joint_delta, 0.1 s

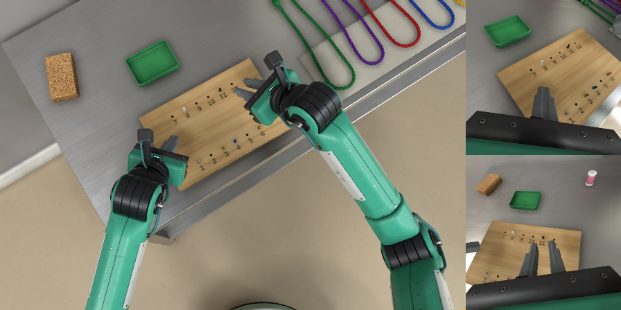R joints 28 33 -6 98 -136 75 -5, 715 -367 121, 69 24 -68, 30 -95 -3, 18. L joints 48 -6 -47 72 -149 64 2, 711 -180 71, 46 -53 -71, -75 -67 1, 0. Torso joints 614. Camera 430 -165 1003, 19 -11 -97, -54 -84 -1

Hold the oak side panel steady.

R543470457414482473465500 L513501481480510485513500
